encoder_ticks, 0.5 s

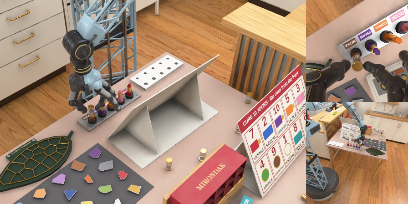R joints 21 75 -46 93 -105 -50 17, 486 -536 941, 3 5 -100, 49 87 6, 26, tips 0 -26 176, 30 96 175, 0 24 178, -30 96 175. Torso joints 787. Base. Camera 1425 -1145 1982, -52 52 -68, 69 72 2
2286,2906,1522,3111,850,1476,2238,26,0,-26,176,30,96,175,0,24,178,-30,96,175,787,0,0,2048

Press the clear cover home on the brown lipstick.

2273,2883,1509,3128,838,1466,2245,29,0,-27,176,30,123,158,0,24,178,-30,122,159,787,0,0,2048
